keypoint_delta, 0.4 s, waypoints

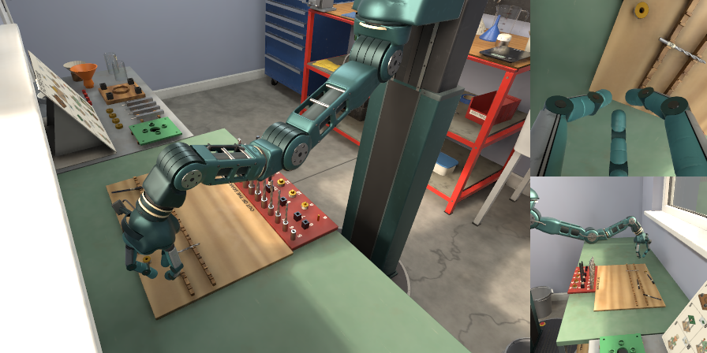R -199 566 444, 0 100 1, 90 0 43, 20, tips 0 -18 152, 16 9 153, -16 9 153. Base. Camera 657, 1 60 80, 100 -1 0

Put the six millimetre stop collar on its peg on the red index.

R426507582496499506500499493t500499500i500500500m500500500 B500500500
